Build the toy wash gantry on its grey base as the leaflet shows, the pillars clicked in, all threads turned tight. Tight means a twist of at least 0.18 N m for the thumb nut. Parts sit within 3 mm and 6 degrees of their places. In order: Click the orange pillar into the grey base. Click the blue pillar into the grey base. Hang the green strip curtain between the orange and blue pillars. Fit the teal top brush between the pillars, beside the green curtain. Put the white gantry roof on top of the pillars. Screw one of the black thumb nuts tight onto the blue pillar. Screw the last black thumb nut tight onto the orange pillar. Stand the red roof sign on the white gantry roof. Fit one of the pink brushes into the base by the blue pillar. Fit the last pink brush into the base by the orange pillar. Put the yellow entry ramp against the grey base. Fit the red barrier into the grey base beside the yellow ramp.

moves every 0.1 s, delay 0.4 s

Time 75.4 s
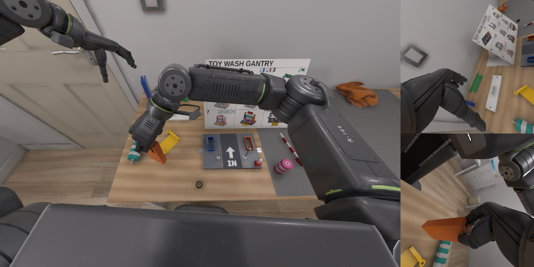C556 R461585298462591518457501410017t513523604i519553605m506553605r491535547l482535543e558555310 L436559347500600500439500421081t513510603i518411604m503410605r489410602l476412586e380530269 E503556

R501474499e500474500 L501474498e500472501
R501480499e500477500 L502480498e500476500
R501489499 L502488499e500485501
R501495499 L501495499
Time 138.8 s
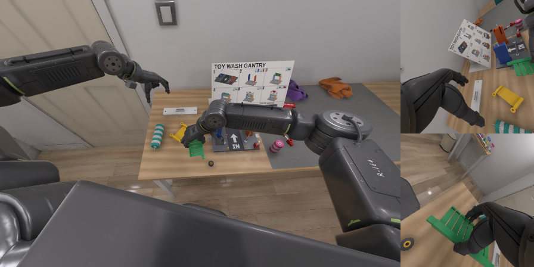C556 R494618319514597520403518483055t513506604i520574605m506574605r492534549l482534544e580560296 L456591357500600500427500432076t513505605i520416605m506416605r492466555l482467549e386540289 E513556

R528450516519480481500r500501499e501432488
R536459521519481481500
R543469526520481481500
R547480529520481481500
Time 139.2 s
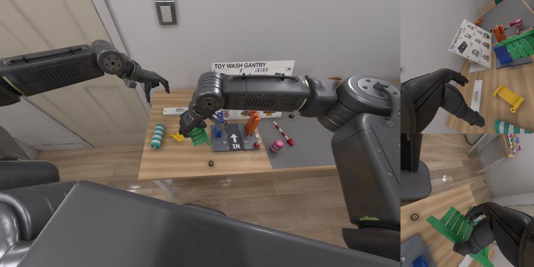C556 R496597320525588541412539471055t513506604i520574605m506574605r492535548l482535543e577545298 L456591357500600500427500432076t513505605i520416605m506416605r492466555l482467549e386540289 E513556

R550489531520481481500
R552496532519481481500
R553501533519481482500
R554507534519481482500
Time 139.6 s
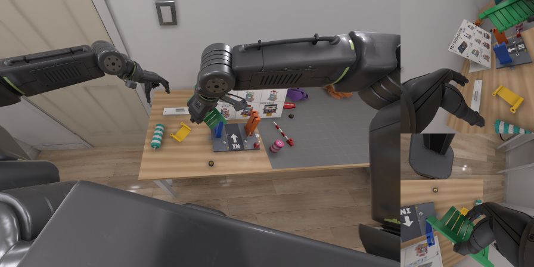C556 R507582328530569566431564465055t513506604i520574605m506574605r492536547l482535543e580526294 L456591357500600500427500432076t513505605i520416605m506416605r492466555l482467549e386540289 E513556

R555513534519481482500
R554523533519482483500
R549536530518482483500
R538551522517483484500
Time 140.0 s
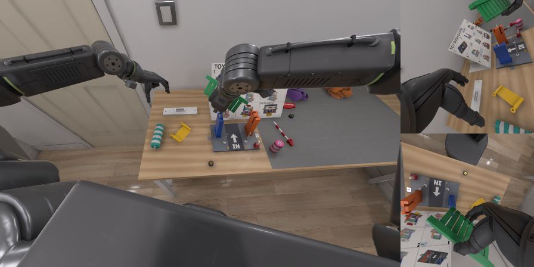C556 R524579341524545586455584469055t513506604i520574605m506574605r492536547l482535543e590524288 L456591357500600500427500432076t513505605i520416605m506416605r492466555l482467549e386540289 E513556

R524566512516485485500
R511572504514487488500
R503572499511489490500
R501561497507492493500
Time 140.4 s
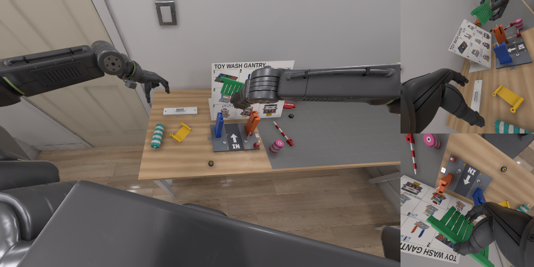C556 R543587355508518598482597484055t513506604i520574605m506574605r492536547l482535543e602533282 L456591357500600500427500432076t513505605i520416605m506416605r492466555l482467549e385540289 E513556

R500548496
R500531497
R500517498501499500500
hold
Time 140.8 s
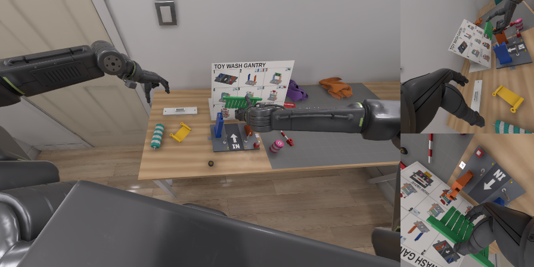C556 R547606357496503600497600497055t513506604i520574605m506574605r492536547l482535543e603547283 L456591357500600500427500432076t513505605i520416605m506416605r492466555l482467549e385540289 E513556

hold
hold
hold
R500500498
